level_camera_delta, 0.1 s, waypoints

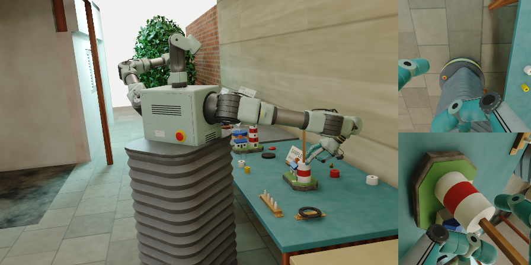R 486 524 1434, -63 75 19, -72 -66 22, 67, tips 0 27 108, 42 24 147, -43 24 147. L -147 256 1895, 0 100 -1, 79 1 61, 76, tips 0 -26 104, 49 -27 147, -49 -28 146. Base. Camera 643, -2 23 97, 100 7 0

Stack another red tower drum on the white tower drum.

R560461474500500500501t500500500i500500500m500500500 L500500500500500500501t500500500i500500500m500500500 B500499500
